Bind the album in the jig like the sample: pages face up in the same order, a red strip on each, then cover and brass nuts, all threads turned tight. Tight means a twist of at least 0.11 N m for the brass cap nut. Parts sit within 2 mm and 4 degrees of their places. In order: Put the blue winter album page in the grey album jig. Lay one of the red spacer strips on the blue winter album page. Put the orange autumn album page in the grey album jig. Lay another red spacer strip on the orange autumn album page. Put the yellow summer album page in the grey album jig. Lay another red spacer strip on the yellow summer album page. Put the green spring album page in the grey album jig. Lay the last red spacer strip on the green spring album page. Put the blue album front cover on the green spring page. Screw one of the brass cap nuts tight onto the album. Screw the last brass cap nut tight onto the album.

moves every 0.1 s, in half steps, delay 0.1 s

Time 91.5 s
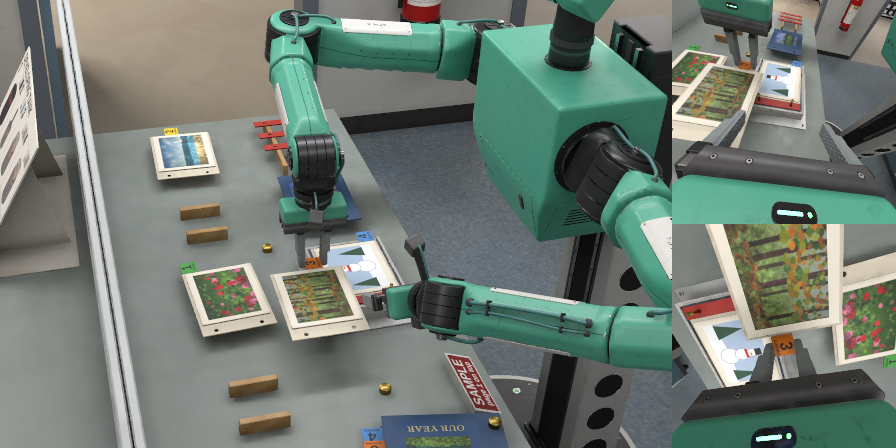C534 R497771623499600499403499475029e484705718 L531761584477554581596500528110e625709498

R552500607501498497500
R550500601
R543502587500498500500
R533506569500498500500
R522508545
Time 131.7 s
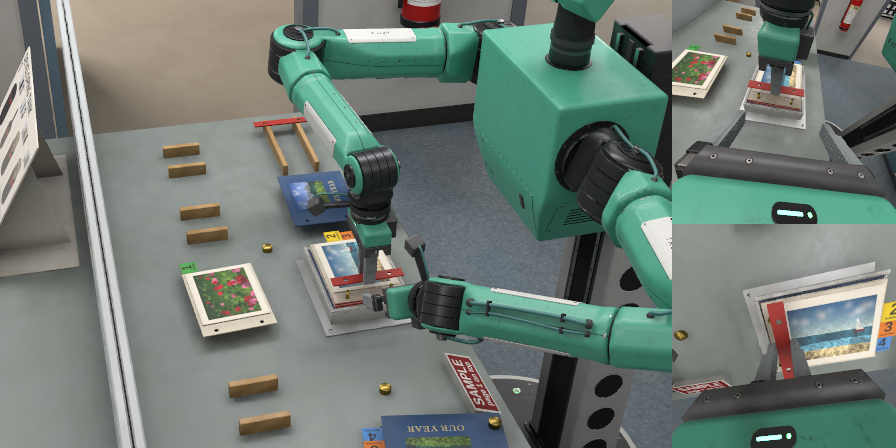C534 R519772607500600500474500597020e486706696 L531761584477554581596500528110e625709498

R503504490
R502502499
hold
hold
hold
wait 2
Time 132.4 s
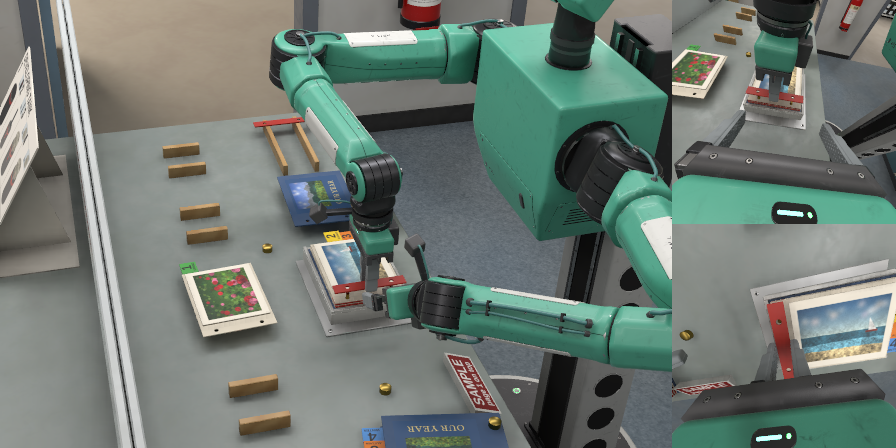C534 R519773605500600500474500597020e487707692 L531761584477554581596500528110e625709498

R502500506
hold
R501498504
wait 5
R501500504
R501502504
R503504503
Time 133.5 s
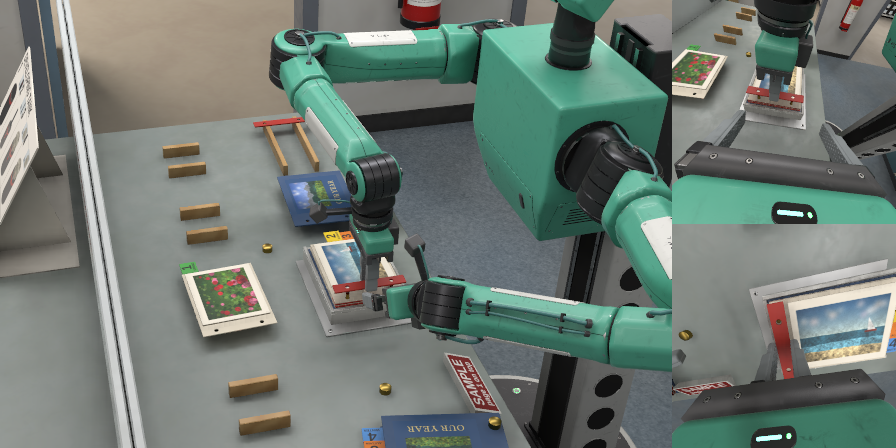C534 R519773606500600500474500597020e487708693 L531761584477554581596500528110e625709498

R503506501
R503510501
R501514504
R501514504
R501512502
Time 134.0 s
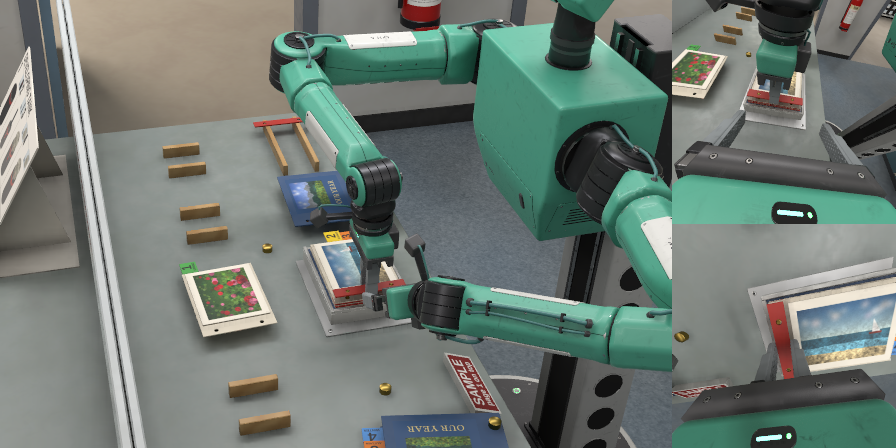C534 R520776606500600500474500597020e487709693 L531761584477554581596500528110e625709498

hold
R501506502
hold
hold
hold
